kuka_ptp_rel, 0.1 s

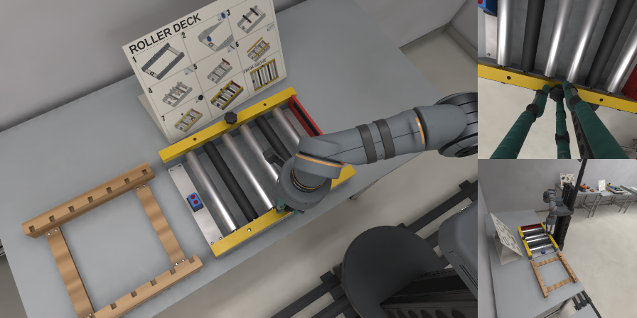R joints 9 -80 55 53 -25 85 168, 370 440 941, 0 0 -100, 86 -52 0, 34. Torso joints 765. Base. Camera 240 696 1783, 32 -23 -92, -49 -87 5

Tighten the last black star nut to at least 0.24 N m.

PTP_REL {A1 -0.11, A2 0.14, A3 -0.05, A4 0.14, A5 0.06, A6 -0.09, A7 -11.29}
GRIP(43.9)
